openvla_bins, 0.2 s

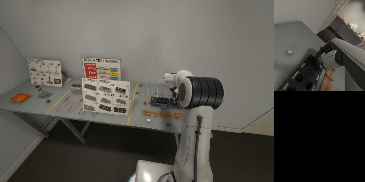R 364 90 890, 1 75 66, 100 -4 2, 0, tips 6 53 177, 37 77 178, 10 64 98, -14 59 89, -31 57 80. Base. Head 8 41. Camera 1578, 0 -75 -66

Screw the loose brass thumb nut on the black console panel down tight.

128 128 128 128 128 128 0 130 125 128 128 130 128 128 128 128 128 128 128 128 128 128 128 128 128 128 128
